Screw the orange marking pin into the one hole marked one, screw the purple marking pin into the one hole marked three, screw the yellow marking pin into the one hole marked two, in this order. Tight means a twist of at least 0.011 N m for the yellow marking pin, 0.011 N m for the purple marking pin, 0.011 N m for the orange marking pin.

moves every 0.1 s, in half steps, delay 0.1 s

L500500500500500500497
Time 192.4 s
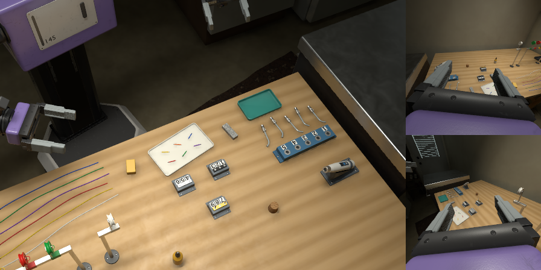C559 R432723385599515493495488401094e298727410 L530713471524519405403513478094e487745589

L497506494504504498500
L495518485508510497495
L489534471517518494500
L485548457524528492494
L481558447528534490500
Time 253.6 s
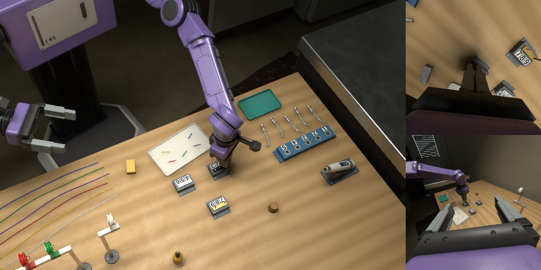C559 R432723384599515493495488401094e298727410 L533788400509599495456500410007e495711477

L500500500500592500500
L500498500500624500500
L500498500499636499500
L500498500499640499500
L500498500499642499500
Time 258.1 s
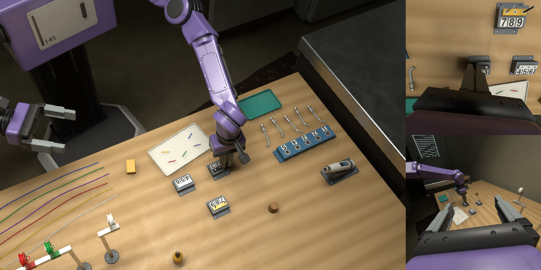C559 R432723384599515493495488401094e298727410 L533788400504599491408500461007e498711480

L500500500500396500500
hold
hold
hold
hold
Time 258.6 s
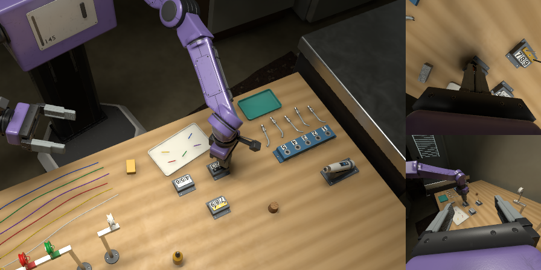C559 R432723384599515493495488401094e298727410 L532788400509599495450500413007e495711477

L500500500500500500493
hold
hold
hold
L500500503500506500500
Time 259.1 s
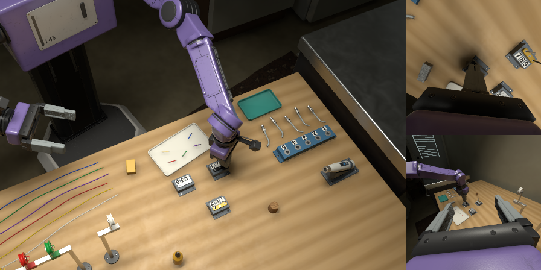C559 R432723384599515493495488401094e298727410 L532788400509599495451500413001e495711477

L500500503500536500500
L501500501500572500500
L500500500500602500500
L500500500500616500500
L500500500500622500500
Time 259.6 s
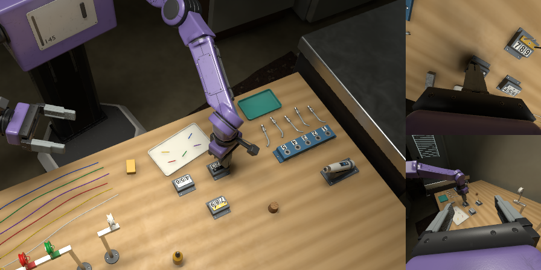C559 R432723384599515493495488401094e298727410 L532788400507599493428500431002e497711479

L499500501500618500510
L499500501500586500507
L500500500500550500500
L500498500
L500498500500500500500
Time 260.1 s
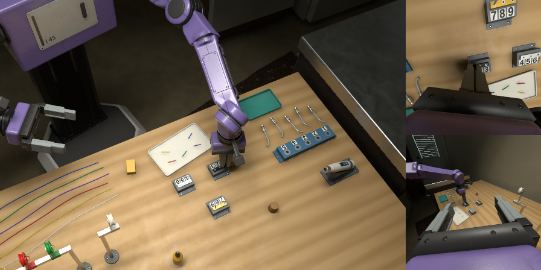C559 R432723385599515493495488401094e298727410 L532788400501599490400500492007e499712480

L500500500500464500500
L500500500500426500500e493484499
L500500500500398500500
L500498500499384499500
L501500501500380500500
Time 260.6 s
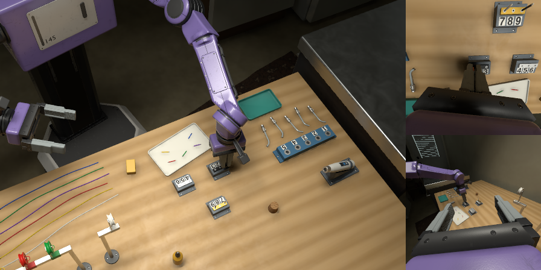C559 R432723385599515493495488401094e298727410 L532788400504599490406500465007e498711480

L501498501500384500500
L501500501500414500500
hold
L500500500
hold
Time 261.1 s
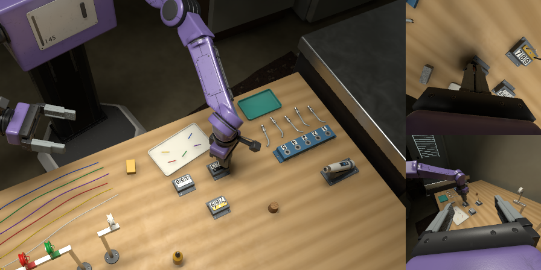C559 R432723384599515493495488401094e298727410 L533788400509599495449500414007e495711477

L500500500500498500500
L500500500500498500493
hold
hold
hold
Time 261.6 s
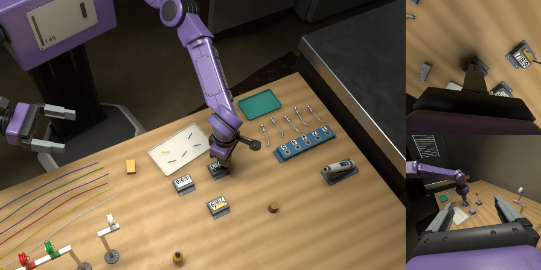C559 R432723384599515493495488401094e298727410 L532788400509599495452500413002e495711477

L501500501500506500500
L501500501500534500500
L500500500500566500500
L500500500500590500500
L499500501500602500500
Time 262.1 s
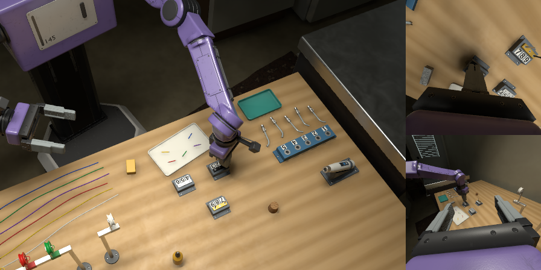C559 R432723384599515493495488401094e298727410 L532788400508599494440500420002e496711478

L499500501500606500500
L499500501500602500500
L500500500500576500500
hold
hold
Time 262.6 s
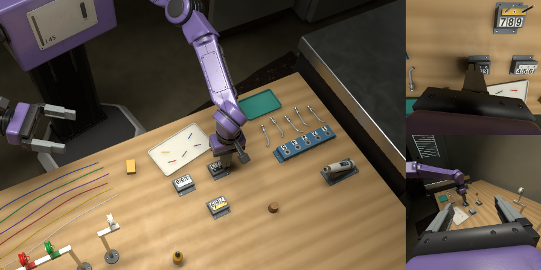C559 R432723384599515493495488401094e298727410 L532788400502599490402500478002e499712480

L500500500
hold
hold
R519512509500498506495 L500500500500500500510
R538528518500496511487 L500496500500500500507
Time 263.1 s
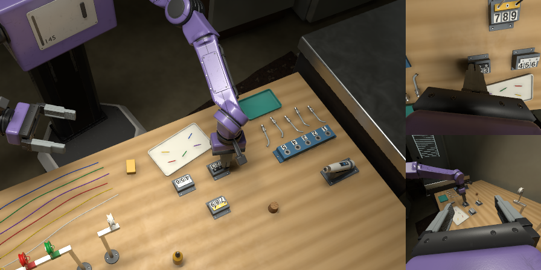C559 R432723385599515493495488401094e298727409 L532788400502599490402500483002e499712480

R565548530501492517500 L500476503
R585564537501490523492 L503454508499498499500e509456517
R594572543501488525500 L509440535493494496500e533416552
R595574547501488525492 L513436566487490493513
R597574551501488525500 L517442597483486492500
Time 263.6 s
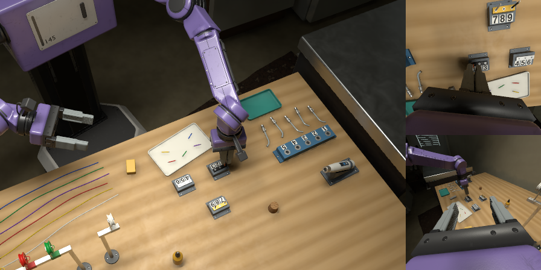C559 R444731389597526498501488401073e308711399 L533782401503599489402501482007e500706483

R600574554501488525492 L516448615478484491509
R604576552503488527500 L517456624477484490500
R605578551503488527492 L515462628476482491504
R604578549503486527500 L515468628476482491500
R603580551500486527493 L517472630474482493500e510454658
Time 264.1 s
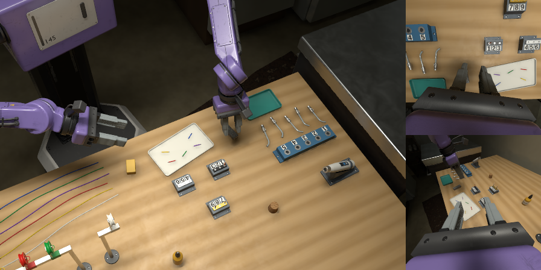C559 R464747399590543506512490401049e334700387 L537772422512596476404505471029e510686510

R601580550500488527500 L515476631474482493500
R600582548500488527494 L517478632474482493500
R598584544501488525500e658482526 L517484632474482493500
R595584541501488525496e641518524 L518486631473484494500
R584578536501490523500e611550515 L513492607477486495500
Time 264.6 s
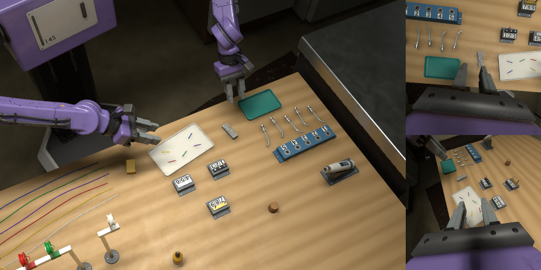C559 R484763409580559515522494403036e366693388 L541767448522589461409504459029e510679543

R569570531502492518500 L503498576484492499500e471506590
R556562525501494514500 L494504551490496502500e449430502
R549560521500494511500 L502500542493496499500e427376438
R546558518500494511500 L509494538494494497500e423376421
R540552515502494510497 L516488533494492495500e439414439
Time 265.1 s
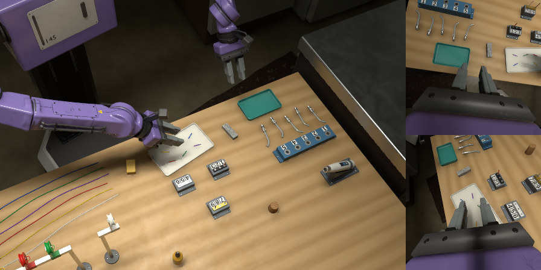C559 R498777415570568519529498404032e385703391 L541767464525584451411499454029e503674557

R532542513 Le466456466
R523528510500498506500 L510496512
R514516505
R507506501
hold
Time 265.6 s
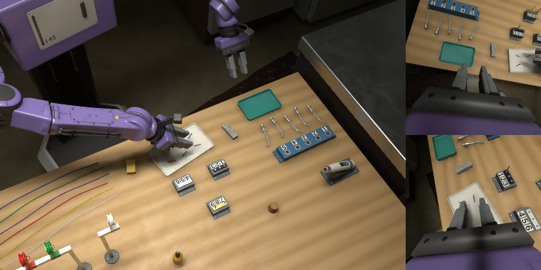C559 R504785418566572522531500405029e392711393 L543765469528582450413500451029e495663549

R500502500
L499500501
hold
R500500500
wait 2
R506506503500500500484
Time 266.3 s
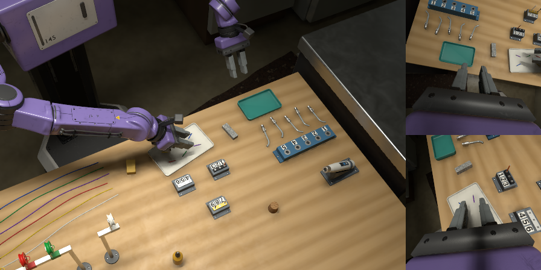C559 R505786418566572522531500405029e393712394 L543765469528582450413500451029e495663549

R514514505
R529530510500498500500
R537540513
R535540513
R524534509
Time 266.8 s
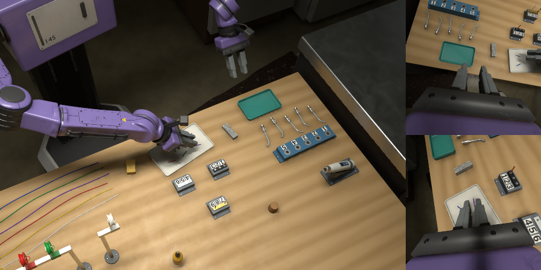C559 R509790420566572522532500405013e396716396 L543765469528582450413500451029e495663549

R514524505
R509518502500500497500
hold
R503508500
R501504501
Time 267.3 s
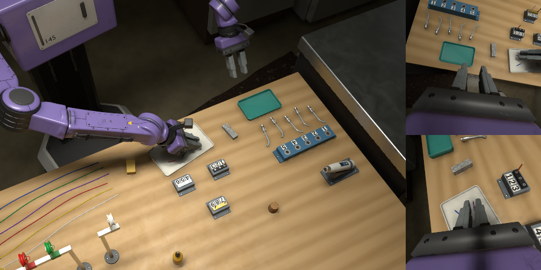C559 R512794421566572522532500405013e399721398 L543765469528582450413500451029e495663549

hold
hold
R500504500499500501487
hold
R500504500
hold
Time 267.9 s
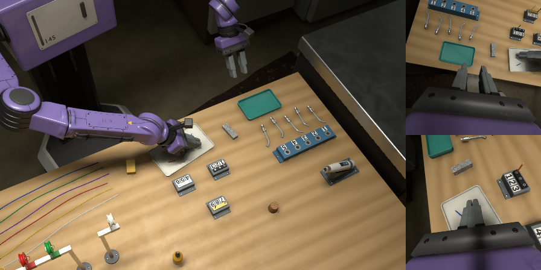C559 R512794421566572522532499405002e400721398 L543765469528582450413500451029e495663549

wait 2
R501486499496496499500
R503468494490492496500
R505440491481486494500
R505422488476482494500
R504424490477482495500
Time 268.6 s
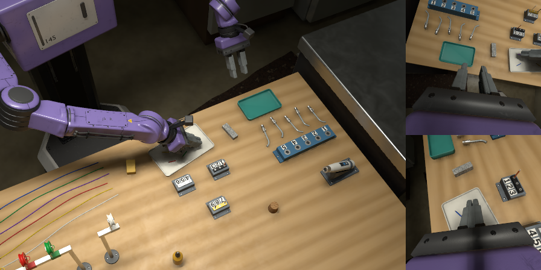C559 R512791420567572521535495407002e399718398 L543765469528582450413500451029e495663549

R504440493476480494500
R503462494456460489500
R503480494429436483500
R501490496406416481500
R500496497394408482500e512468514
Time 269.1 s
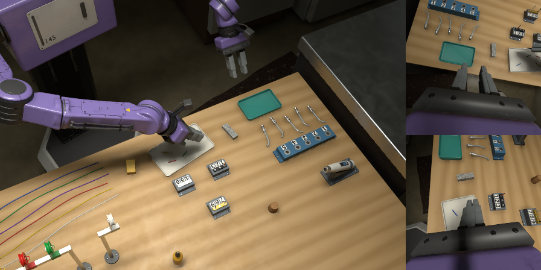C559 R513780418567572517553469421002e398711397 L543765469528582450413500451029e495663549

R500494497390404483500
R501496496389402485500
R500496494389402488500
R500496494389402491500
R498496496388402495500e518452530
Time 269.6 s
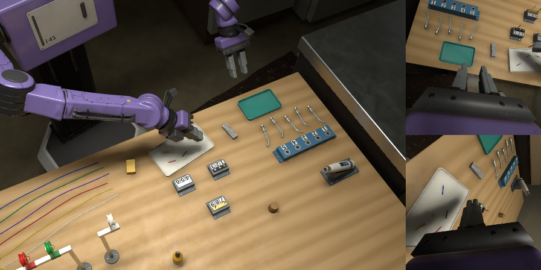C559 R513779418568573507572431506002e400705400 L543765469528582450413500451029e495663549

R500494494392406496500
R502494489414428499500
R508496477441456500500 L500500500
R510496463458476502500
R514498453463484502500
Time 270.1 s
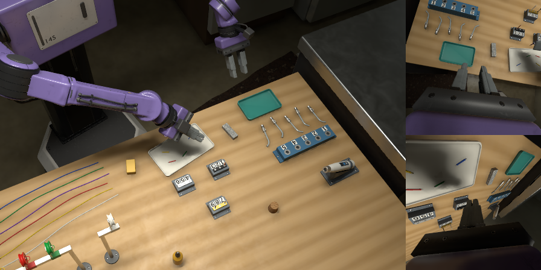C559 R514778415569572497544461581002e404697406 L543765469528582450413500451029e495663549

R515496443460484502500
R517496443460484502500
R519496441459484503500
R522498441462486503500
R526504448466488504500
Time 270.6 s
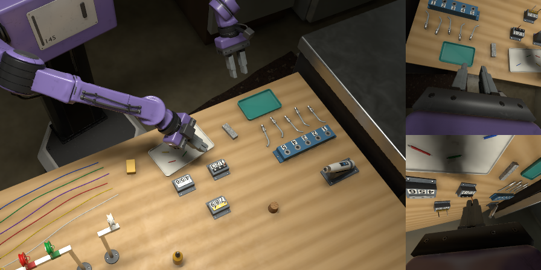C559 R517778404569571486534485593002e407697409 L543765469528582450413500451029e495663549

R531510458475492504500
R529514472483494504500
R525512482
R515508492
R510504495
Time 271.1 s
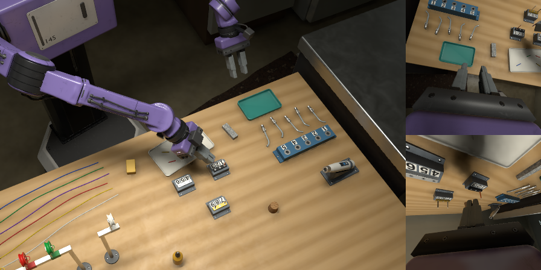C559 R522780398568570479529499596002e410703411 L543765469528582450413500451029e495663549

R504502498499500499500
hold
hold
hold
hold
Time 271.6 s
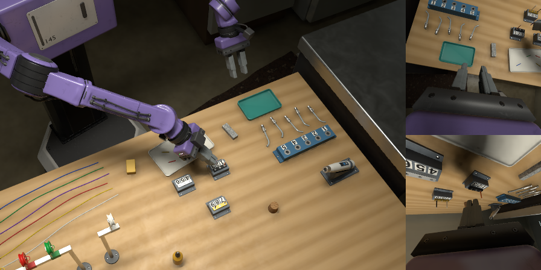C559 R523780397569569479529500596002e411703412 L543765469528582450413500451029e495663549

R499512499
R500522500
R500530500
R500530500
R500526500
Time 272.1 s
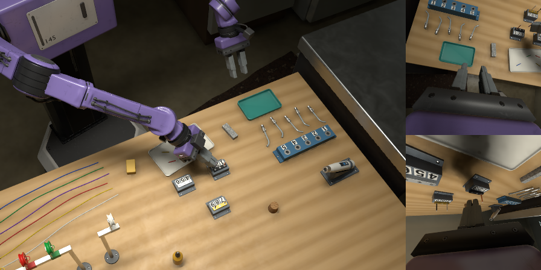C559 R523783397569569479529500596002e411705412 L543765469528582450413500451029e495663549

R500520500
hold
R499508499
R499506499
hold
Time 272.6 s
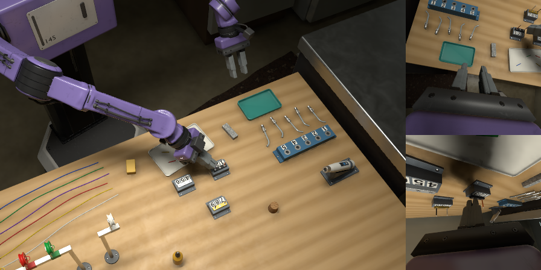C559 R523786397569569479529500596002e412707412 L543765469528582450413500451029e495663549

R500504500
R500504500
R500504500
R500504500
R500504500
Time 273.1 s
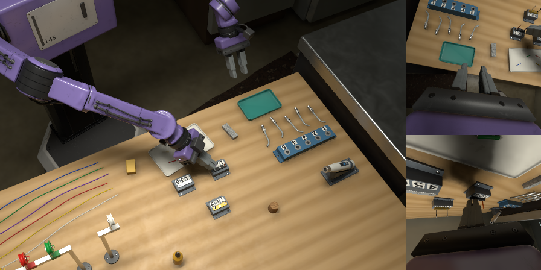C559 R523787397569569479529500596002e412708412 L543765469528582450413500451029e495663549

R500504500
R500506500
R500506500
R500506500
hold
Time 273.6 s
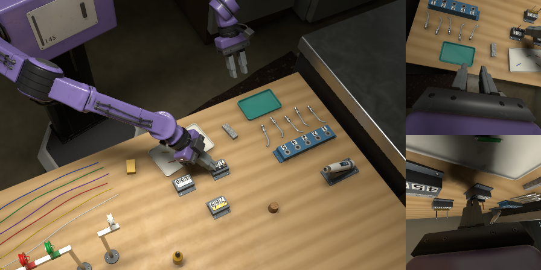C559 R523788397569569479529500596002e413709412 L543765469528582450413500451029e495663549

R500508500
hold
hold
R500500500
R500496500
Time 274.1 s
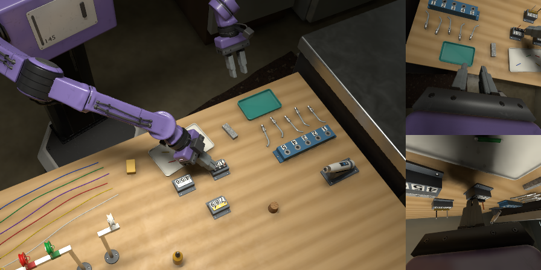C559 R523788397569569479529500596002e413709413 L543765469528582450413500451029e495663549

R500494500
hold
hold
hold
R499494501499500499510 L494500480504500501503
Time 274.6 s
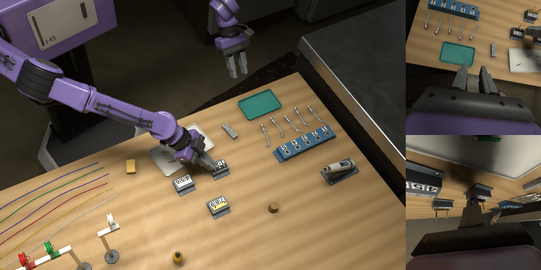C559 R524788397568570479529500596002e412709412 L543765468528582450413500451029e495663549

R499490501499500499508 L488502457509500505504
R497476500 L481506423514500508500
R494458497503500500500 L476508396520500510500e518504400
R470438497510504501500 L471510381522500512500e518510383
R439428495517510499500 L465510375523500513504
